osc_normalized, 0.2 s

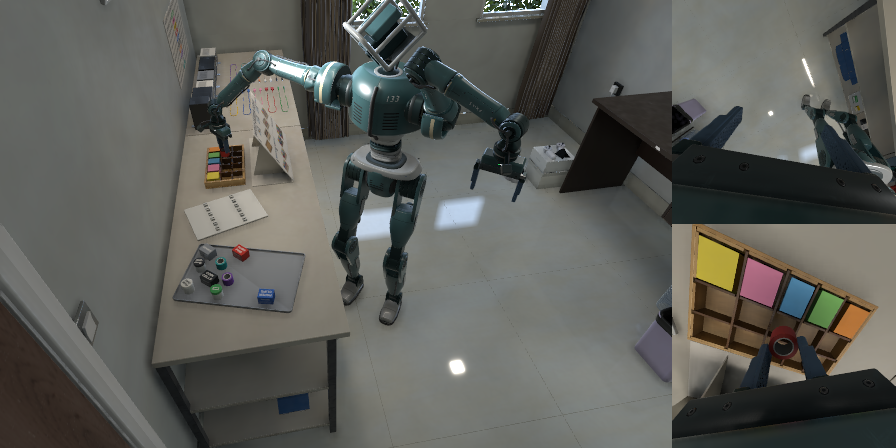R 167 -733 906, -1 0 -100, -28 -96 0, 38. L 313 475 1216, 0 0 -100, 0 -100 0, 110. Base. Camera 1387 541 1984, -64 -36 -68, -48 87 0

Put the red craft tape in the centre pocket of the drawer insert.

[-0.001, -0.001, -0.058, 0.000, 0.000, 0.000, 0.50, 0.000, 0.000, 0.000, 0.000, 0.000, 0.000, -1.00, 0.000, 0.000, 0.000]
